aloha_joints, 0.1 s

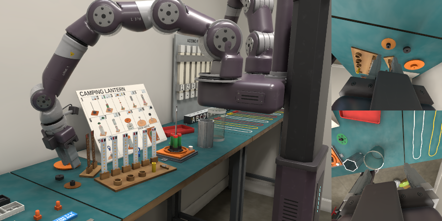R joints 43 19 24 105 0 31 -43, 323 -432 254, 0 0 -100, 0 -100 0, 94. L joints 39 67 14 67 23 48 33, 436 407 81, 0 -37 -93, 100 0 0, 31. Torso joints 807. Base. Camera -304 978 407, 56 -81 -18, -82 -57 2
[0.679, 1.171, 0.251, 1.164, 0.404, 0.840, 0.581, 0.33, 0.750, 0.333, 0.426, 1.833, 0.000, 0.549, -0.750, 1.00, 0.807, 0.000, 0.000, 0.000]

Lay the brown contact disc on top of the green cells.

[0.676, 1.195, 0.253, 1.148, 0.409, 0.831, 0.577, 0.33, 0.749, 0.333, 0.426, 1.833, 0.000, 0.550, -0.749, 1.00, 0.807, 0.000, 0.000, 0.000]
